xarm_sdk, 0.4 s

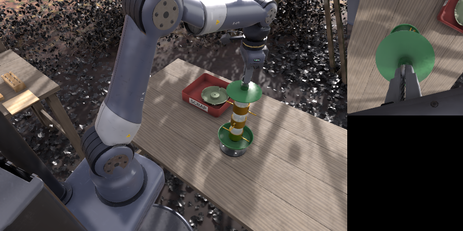R 494 -262 383, 0 0 -100, 90 44 0, 5. Base. Camera -187 -341 881, 61 34 -71, 43 -90 -6
arm.set_servo_cartesian([494.2, -261.9, 383.1, -180.0, 0.2, 115.8])
arm.set_gripper_position(41)
base.move(0.0, 0.0, 0.0)

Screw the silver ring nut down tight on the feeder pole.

arm.set_servo_cartesian([494.1, -262.3, 382.5, -179.9, 0.1, 61.0])
arm.set_gripper_position(3)
